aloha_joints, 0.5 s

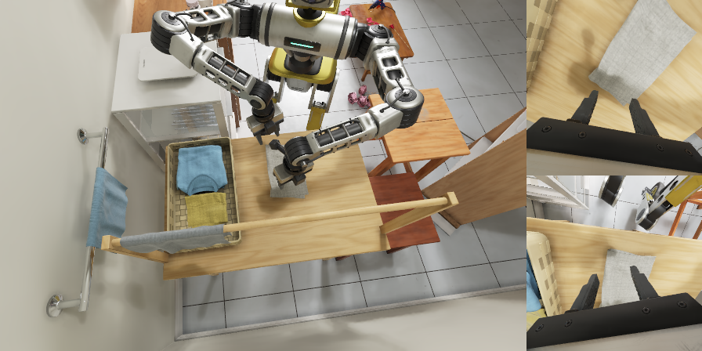R joints 116 26 -115 117 -72 61 39, 358 -43 96, 1 14 -99, -68 73 10, 56. L joints 102 19 -106 79 104 -80 -79, 502 66 93, 0 -1 -100, -68 73 -1, 56. Torso joints 282. Base. Camera 829 60 885, -38 -10 -92, -26 97 0
[1.788, 0.323, -1.848, 1.375, 1.822, -1.403, -1.387, 0.51, 2.032, 0.458, -2.007, 2.034, -1.264, 1.068, 0.680, 0.51, 0.282, 0.000, 0.000, 0.000]

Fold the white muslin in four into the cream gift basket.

[1.821, 0.555, -1.841, 1.619, 1.779, -1.286, -1.034, 0.56, 2.022, 0.450, -1.973, 1.989, -1.241, 1.134, 0.310, 0.54, 0.281, 0.000, 0.000, 0.000]
